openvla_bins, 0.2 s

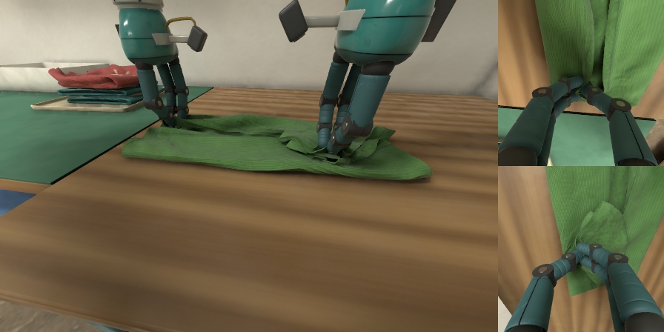R 111 -34 214, 1 76 65, 15 -64 75, 0, tips 0 -5 146, 12 2 145, -12 5 147. L -142 -91 310, 0 78 62, -14 61 -78, 0, tips 0 7 146, 12 -5 147, -12 -5 146. Base. Head 0 36. Camera 136, 0 -81 -58

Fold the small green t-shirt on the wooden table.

128 125 126 128 128 128 0 128 128 128 128 128 128 128 128 128 128 128 127 128 128 128 0 128 128 128 128 128 128 128 128 128 128 128 128 128 128
